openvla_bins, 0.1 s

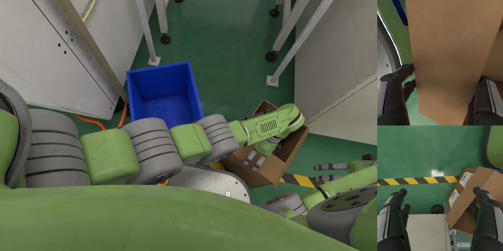R 508 176 663, 0 36 93, -98 -19 8, 126, tips 18 -74 147, 18 74 147, -18 74 147, -18 -74 147. L 263 139 814, -20 64 74, 55 -55 63, 60, tips 18 30 145, 18 -46 147, -18 -48 147, -18 27 144. Camera 1037, 0 -36 -93

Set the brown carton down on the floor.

128 128 128 128 128 128 255 128 128 128 128 128 128 128 128 128 128 128 128 128 128 128 128 128 128 126 128 128 128 128 127 128 128 127 128 128 128 128
